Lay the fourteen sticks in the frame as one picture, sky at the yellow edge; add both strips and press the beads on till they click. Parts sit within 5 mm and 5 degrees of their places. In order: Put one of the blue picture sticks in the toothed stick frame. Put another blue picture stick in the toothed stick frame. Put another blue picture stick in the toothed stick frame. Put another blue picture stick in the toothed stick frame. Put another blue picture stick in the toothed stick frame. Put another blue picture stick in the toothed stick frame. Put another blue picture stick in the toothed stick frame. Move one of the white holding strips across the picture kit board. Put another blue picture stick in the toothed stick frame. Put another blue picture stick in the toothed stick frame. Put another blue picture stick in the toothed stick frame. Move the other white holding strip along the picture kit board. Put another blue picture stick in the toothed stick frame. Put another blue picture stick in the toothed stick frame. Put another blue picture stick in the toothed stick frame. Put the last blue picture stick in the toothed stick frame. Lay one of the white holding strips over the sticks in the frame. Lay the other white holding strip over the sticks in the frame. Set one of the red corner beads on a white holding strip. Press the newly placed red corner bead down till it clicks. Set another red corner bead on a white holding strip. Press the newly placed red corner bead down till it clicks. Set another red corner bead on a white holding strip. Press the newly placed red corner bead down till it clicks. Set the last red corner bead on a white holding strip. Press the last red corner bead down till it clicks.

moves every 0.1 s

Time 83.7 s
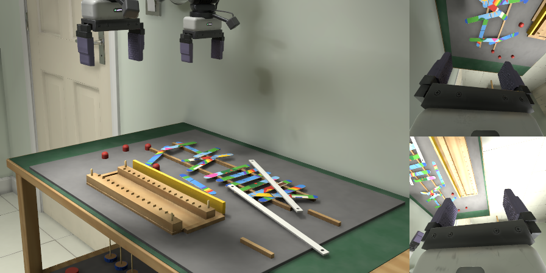C517 R456542502500600500424500435094e377492521 L498557610500600500424500435094e467508685

hold
L498500500
L490501500498499502500
L478501501494497506500e480505508
L466500503491495509500e467508512
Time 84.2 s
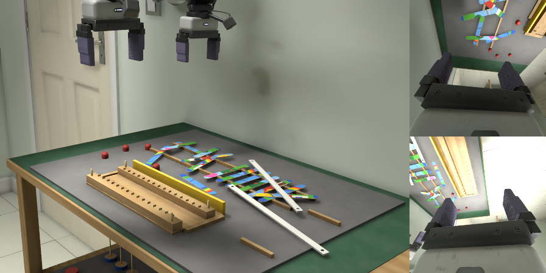C517 R456542502500600500424500435094e377492521 L494557610496600496425494434094e463509687

L457498505489494510500e458507516
L455495508488492511500e452504519
L458493511488490511500e450501520
L464491513490490509500e452498519
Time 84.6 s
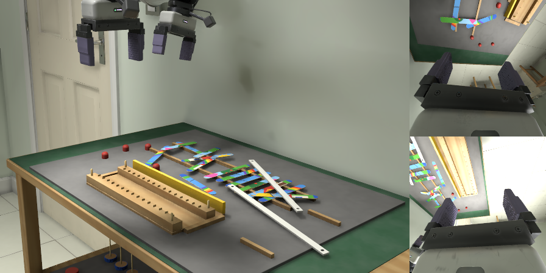C517 R456542502500600500424500435094e377492521 L478556613484597480434474429094e443511695

L472490513492491507500e460496516
L481492510495493505500e471496511
L491496506497496503500e484497506
L497498502e494499502
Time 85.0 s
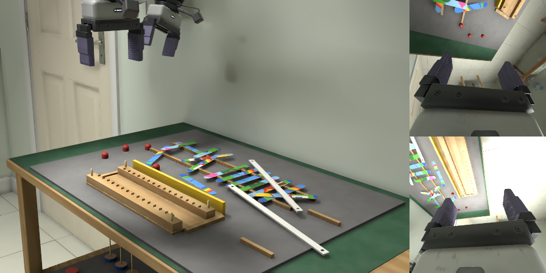C517 R456542502500600500424500435094e377492521 L467552618478592467446460425094e430509700

hold
hold
R486502506501499501460
R470505512503497502460
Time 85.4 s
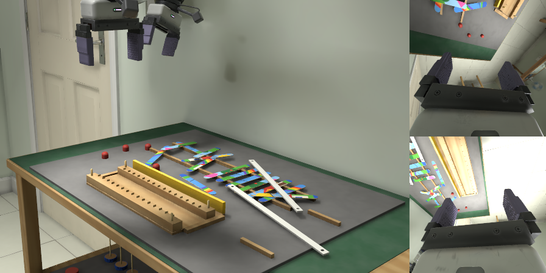C517 R454542503500600501424500435094e375493521 L467552618478592467446460426094e430509700

R455508518504496503460
R449508522504495504460
R444509524505495505460
R442509524505495505460
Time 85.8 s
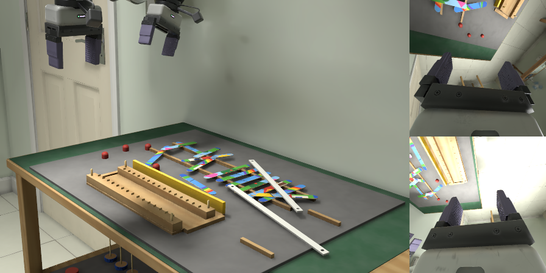C517 R433546512494600506429500430065e355500521 L467552618477592467446460426094e430509700

R442509524505495505500
R442509524505495506500
R442510524505495506500e451499503
R441510524505495505500
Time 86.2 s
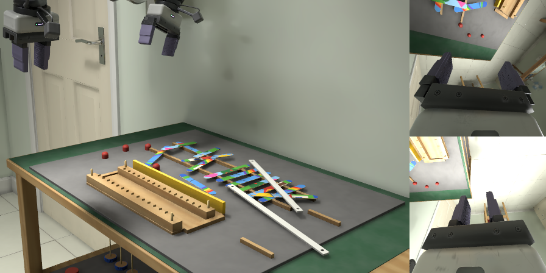C517 R408550522486598512434500424034e333502523 L467552618477592467446460426094e430509700

R441509524505495505500
R442509524504494506500
R444508523504494506500
R447508522504495505500
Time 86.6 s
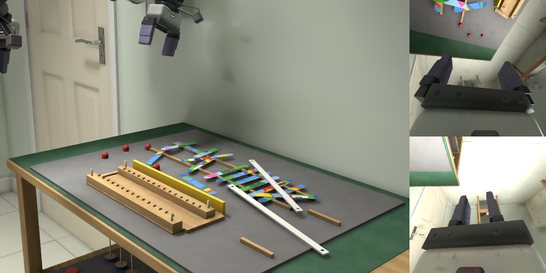C517 R383553533477596517441500419034e312499526 L467552618477592467446460426094e430509700

R456507518503496504500
R468505513502497504500
R483502507
R495501502501500501500
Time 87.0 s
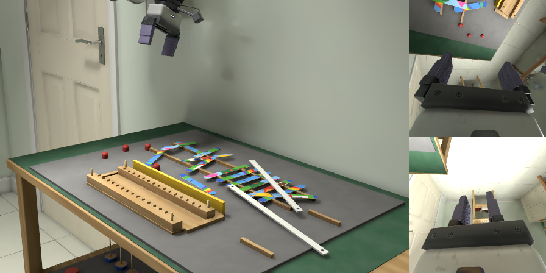C517 R369555539472594518445500417034e302495527 L466552618477592467446460426094e430509700

R500500500
hold
hold
B501500504
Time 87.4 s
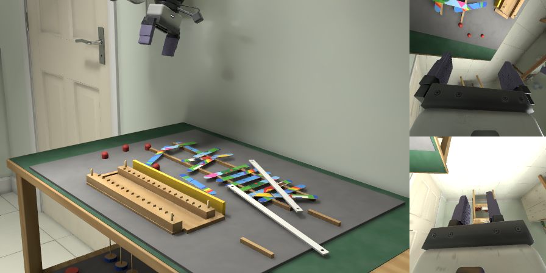C517 R368555539471594519445500417034e302495527 L466552618477592467446460426094e430509700

B503500511
B506500519
B508500527
B510500535
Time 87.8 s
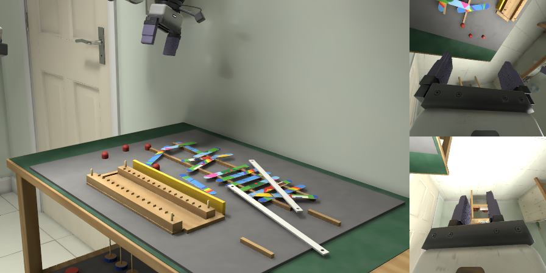C517 R373555537471594518448500415034e308495522 L468552620479592466450460423094e427509701

B513499543
B516499549
B518499555
L501500500 B519497561
